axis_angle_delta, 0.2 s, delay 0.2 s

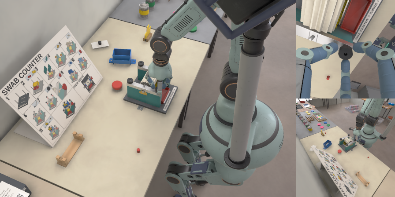R 251 27 124, 0 0 -100, -99 10 0, 32, tips 0 -24 147, 21 12 147, -21 12 147. Base. Camera 1 784 1013, 23 -60 -77, -92 -39 2

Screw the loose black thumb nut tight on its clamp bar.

position: 0.0 0.0 -0.2; rotation: -0.06 0.00 -1.00 7.6; gripper: 0.5; thumb: 0.0 2.0 -0.8; index: -2.3 -1.3 -1.2; middle: 2.3 -1.3 -1.1
base: 0.0 0.0 0.0
